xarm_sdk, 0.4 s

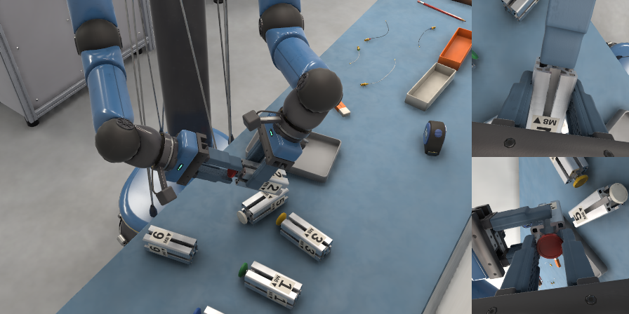R 611 47 154, 0 87 -50, -4 -50 -87, 29. L 610 91 135, 0 -50 -87, -100 0 0, 40. Camera 1245 -43 870, -68 11 -73, 16 99 0
right.set_servo_cartesian([610.7, 46.9, 153.9, -119.8, 1.9, -0.8])
right.set_gripper_position(264)
left.set_servo_cartesian([610.0, 90.8, 134.8, 179.8, -30.1, -89.7])
left.set_gripper_position(360)

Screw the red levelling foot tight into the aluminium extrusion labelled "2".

right.set_servo_cartesian([610.5, 46.8, 153.2, -124.6, 28.6, -18.2])
right.set_gripper_position(246)
left.set_servo_cartesian([609.7, 90.9, 135.6, 179.8, -30.1, -89.7])
left.set_gripper_position(0)
